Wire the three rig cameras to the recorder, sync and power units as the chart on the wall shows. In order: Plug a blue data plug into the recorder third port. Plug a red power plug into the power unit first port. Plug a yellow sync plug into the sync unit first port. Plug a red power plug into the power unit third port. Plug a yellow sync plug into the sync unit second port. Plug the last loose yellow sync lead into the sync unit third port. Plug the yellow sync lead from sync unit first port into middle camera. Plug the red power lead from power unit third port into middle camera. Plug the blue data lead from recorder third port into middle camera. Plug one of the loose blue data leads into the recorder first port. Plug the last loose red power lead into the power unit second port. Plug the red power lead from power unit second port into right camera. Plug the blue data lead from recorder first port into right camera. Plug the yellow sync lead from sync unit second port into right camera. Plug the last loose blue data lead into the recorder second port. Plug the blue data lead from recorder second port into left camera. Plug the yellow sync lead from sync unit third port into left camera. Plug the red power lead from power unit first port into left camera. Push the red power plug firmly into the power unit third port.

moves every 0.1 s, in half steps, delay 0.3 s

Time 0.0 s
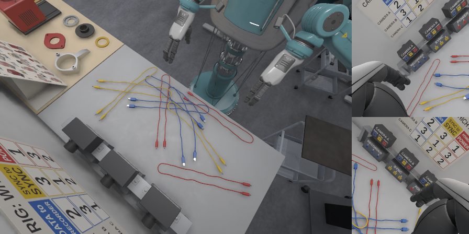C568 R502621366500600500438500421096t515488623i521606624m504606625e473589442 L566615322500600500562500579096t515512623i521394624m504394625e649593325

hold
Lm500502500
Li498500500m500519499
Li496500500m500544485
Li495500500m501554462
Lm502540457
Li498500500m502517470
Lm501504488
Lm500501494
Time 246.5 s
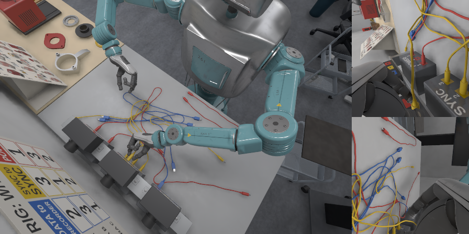C568 R446657344478572434595500468014t515526625i515567625m506544574e431621452 L459666275446553435572488431004t517467624i516440626m507455563e564602279

L504506511465500503500m499501507
L505506509466500502500
L504504506479500501500m500500505
L501502503493500501500
L500500500m500500502
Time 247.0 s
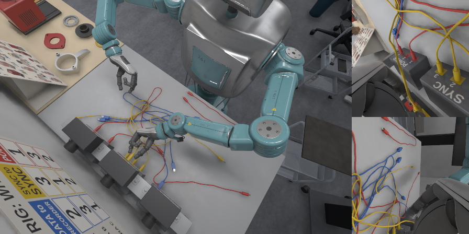C568 R446657344478572434595500468014t515526625i515567625m506544574e431621452 L460666277446528421573469439010t516471625i515435625m506457570e563608279

hold
Lt499496500i500503500
Lt499494500i500505500
L499498502t500494500i501505500
Lt500495500i501506500
Lt500496499i500504499
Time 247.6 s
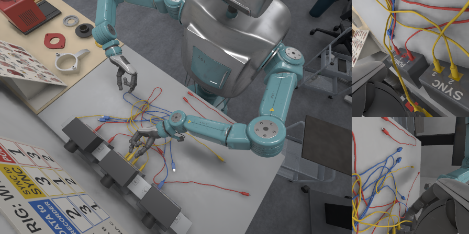C568 R446657344478572434595500468014t515526625i515567625m506544574e431621452 L460666278446523419573466441008t516470625i515436626m506457574e562609279

Lt501493498i501507498m500500498
Li501505498m500500497
Lt500493498i501506498m500500497
Lt500492497i501506498m500500497
Lt500491497i501507498
Lt501490497i501508497m500500498
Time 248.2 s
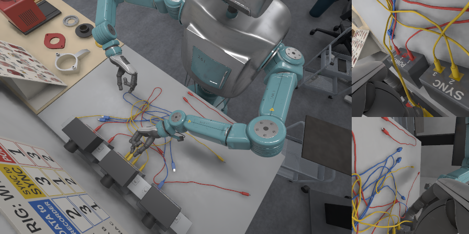C568 R446657344478572434595500468014t515526625i515567625m506544574e431621452 L460666278446523419573466441000t516462624i516444625m506456572e562609279

Lt501489497i501509497m500500498
Lt501488496i502510496m500500498
Lt501487496i502511496m500500498
Lt501487495i502512495m500500497
L498500499t501493498i501506498m500500497
L497500496m500500497
L496500494498500499500m500499498
L494500493t501492497i501507498m500499498
L494498490498500499500t501491497i501508498
L491498487t500489496i501509497
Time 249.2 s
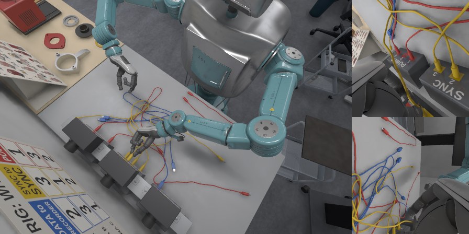C568 R446657344478572434595500468014t515526625i515567625m506544574e431621452 L460666278446523419573466441000t515461624i516444625m506456565e562609279

L492498485498500499500t501488496i502510496
Lt500493498i501505498
L492500485t500494498m500501502
Lm500501503
Lm500501504
